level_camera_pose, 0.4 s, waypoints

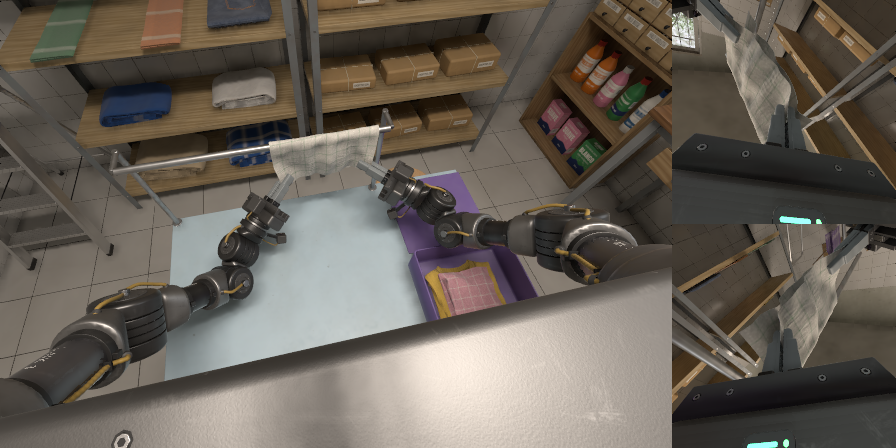R 67 585 512, -86 -22 46, -42 -18 -89, 2. L -121 595 472, 54 -34 77, -72 29 63, 2. Base. Head -12 60. Camera 797, 0 87 50, 100 0 0
R517646378414478546458482411002 L470649368554466577428529563002 B500500500 E500500

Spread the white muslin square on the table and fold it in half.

R517646378414478546458482411004 L470649368554466577428529563003 E499500
